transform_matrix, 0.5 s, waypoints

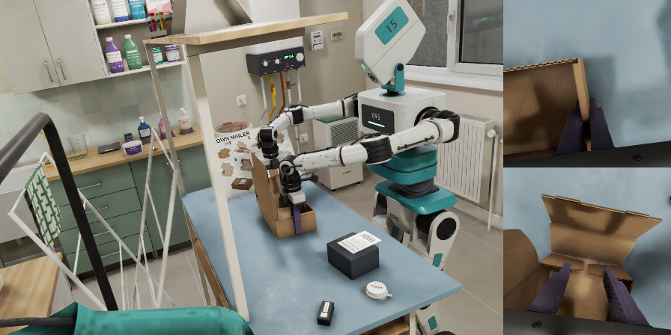R 546 -147 82, 0 0 -100, -100 3 0, 55. L 563 80 22, 0 1 -100, 8 100 1, 9. Base. Camera 1037 1249 773, -26 -90 -36, -93 33 -15
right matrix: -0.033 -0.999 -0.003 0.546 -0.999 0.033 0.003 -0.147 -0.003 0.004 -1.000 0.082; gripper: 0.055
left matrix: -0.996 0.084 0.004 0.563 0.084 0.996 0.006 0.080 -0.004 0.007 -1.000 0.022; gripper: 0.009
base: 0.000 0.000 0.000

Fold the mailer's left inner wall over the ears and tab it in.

right matrix: -0.034 -0.999 -0.018 0.547 -0.999 0.034 -0.002 -0.149 0.003 0.018 -1.000 0.068; gripper: 0.057
left matrix: -0.996 0.085 -0.001 0.564 0.085 0.996 0.003 0.081 0.002 0.002 -1.000 0.009; gripper: 0.007
